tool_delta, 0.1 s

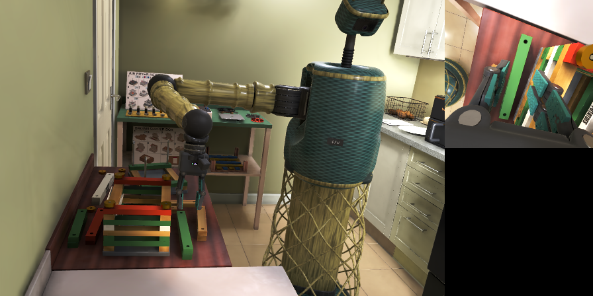R -55 491 1066, -2 98 -19, -98 -6 -18, 42. Base. Camera 626, 2 29 96, 100 -9 0

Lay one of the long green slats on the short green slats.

R500500511500500500500 B500500500
